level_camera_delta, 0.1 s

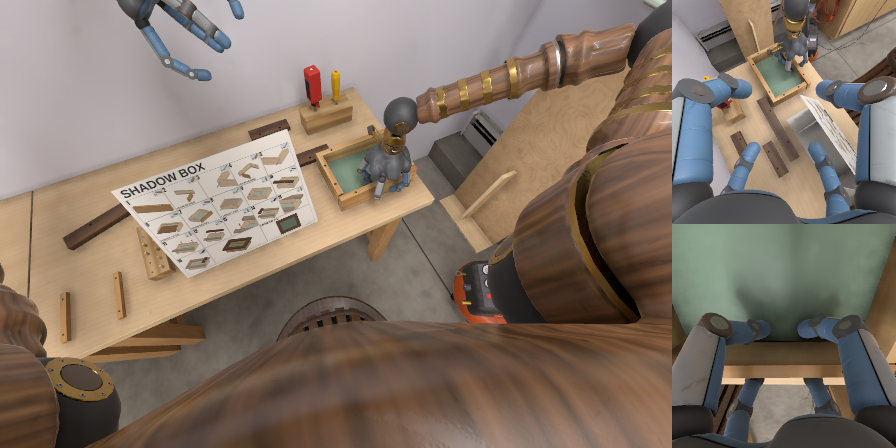R 152 711 474, 0 100 0, 94 0 -34, 56, tips 0 -38 178, 38 0 179, 0 38 179, -38 0 179. L -236 308 545, 70 71 -6, 43 -50 -75, 113, tips 0 66 179, 67 0 179, 0 -66 179, -66 0 179. Base. Camera 746, 0 91 42, 100 0 0

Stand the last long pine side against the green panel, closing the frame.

R499500504500500500499t500500500i500499500m499499499r500500499 L500500500500500500501t500500500i500500500m500500500r500500500 B500500500
